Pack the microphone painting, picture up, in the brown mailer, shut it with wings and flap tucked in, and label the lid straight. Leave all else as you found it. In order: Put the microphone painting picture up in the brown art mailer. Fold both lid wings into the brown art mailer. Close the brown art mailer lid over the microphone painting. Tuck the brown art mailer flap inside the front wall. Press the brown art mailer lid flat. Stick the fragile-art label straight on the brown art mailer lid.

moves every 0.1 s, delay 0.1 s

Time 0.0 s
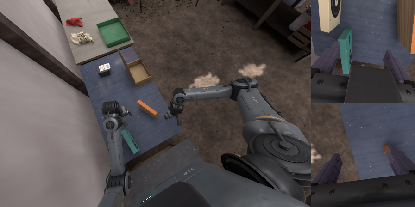C570 R532701299500600500412500453094e601606307 L445679291500600500588500547094e457647204

hold
R497497501501498502500
R493493503504494506495
R487488506508490510500
R482483508510487513491
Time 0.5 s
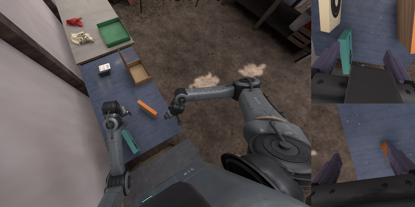C570 R530699300494600504415497448094e603605306 L445679291500600500588500547094e457647204

R477479511513486515500
R476476512516487515485
R474473513517489512500
R471469515519491510478
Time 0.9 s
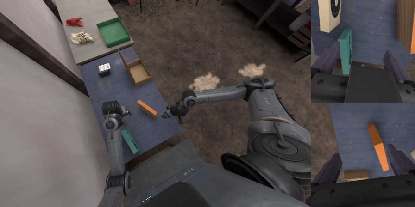C570 R520689305471593521428494431094e612601303 L445679291500600500588500547094e457647204

R464472518519494506500
R458480520517498501473e468514512
R455496521512501495500
R460514520505503489500
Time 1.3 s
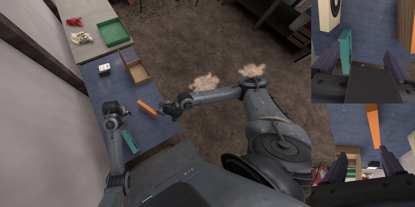C570 R504679313465584542433509426066e607603305 L445679291500600500588500547094e457647204

R466525515498503486500
R474529510491502485500
R481529506486501485500
R484526504484500487500
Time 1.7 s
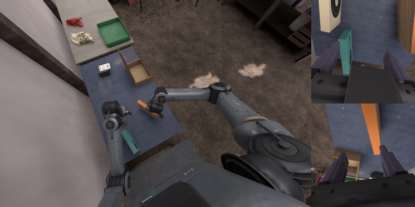C570 R489692319487593534435518426066e573617306 L445679291500600500588500547094e457647204

R485523503482498489500
R486521502481497492500
R488517501483498494500
R492512501487498496500
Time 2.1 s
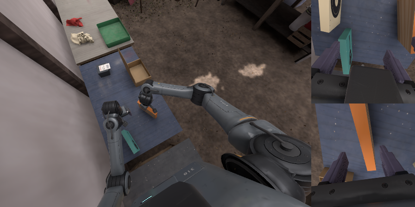C570 R483701320499600508439505421066e555617305 L445679291500600500588500547094e457647204

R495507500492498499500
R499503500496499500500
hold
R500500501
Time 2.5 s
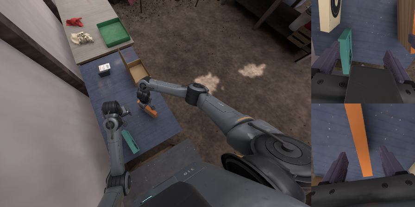C570 R482703320500600500441499420066e551616305 L445679291500600500588500547094e457647204

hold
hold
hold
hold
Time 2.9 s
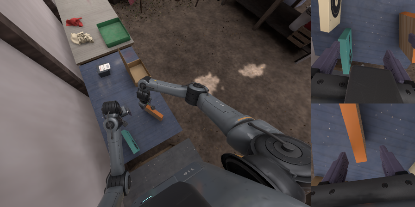C570 R481703320500600500440500420066e551616305 L445679291500600500588500547094e457647204

R506516501
R510533502500500500488
R509540501
R502536500501500500460
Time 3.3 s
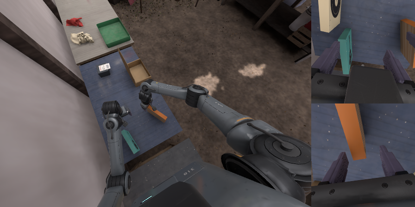C570 R484712321500600499440500420066e551618304 L445679291500600500588500547094e457647204

R499524500501500500460
R500511500500500500460
R501504501500500500460
R500501500500500500465
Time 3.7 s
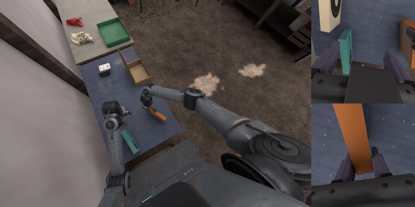C570 R485721321500600500440500420035e549621301 L445679291500600500588500547094e457647204

hold
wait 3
R499489498500499501500e507495506 L505501498500498500495
R498476499501496503500 L511503497500497500490
R499469503504487509500 L514503497500496500500
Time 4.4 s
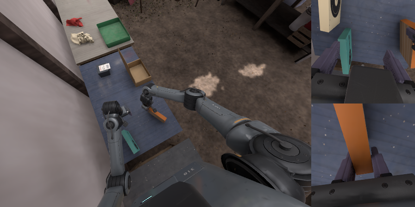C570 R484719321500600500441500419035e550620302 L446679290500600500588500548094e457647204

R502467505508477515500 L515503498500496500484
R508468507511473517500 L520505497500495500500
R513470509514474517500 L524506495500493501489
R519471512518476515500 L526506494500492501500
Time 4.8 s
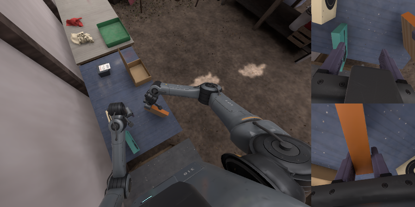C570 R485705323479597509467502406034e571616307 L453680289500600500585500553074e458648201

R526471514521478512500 L526506494500492500490
R533470518524481507500 L526506494500493500500
R539469521527485503500 L526506495500493500490
R544469521525488497500e546471491 L527507494500492500500
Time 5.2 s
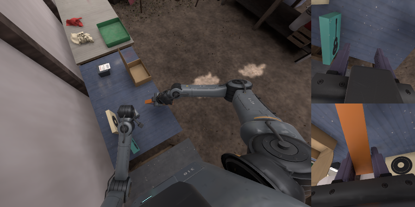C570 R496693329456585527498529404034e600608306 L464683286499600500578501563053e458648198

R547470522522491491500e537469493 L527507494500492500500
R547469523516493486500 L526507495500493499500
R548471520509494483500 L526506495500493499497
R549471520504492482500 L527506495500492499500
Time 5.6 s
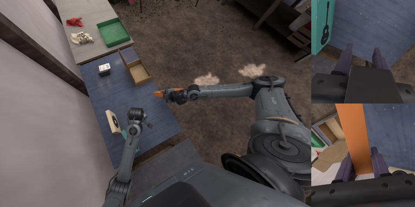C570 R516680338459578547517557420034e617594303 L476686284499600500570501572043e459649197

R549472519499490482500 L525506495500492500500
R549471518495488485500 L521505496500494500500
R546472517494486488500 L515503497500496499500
R538477514495488492500 L514503497500497499500
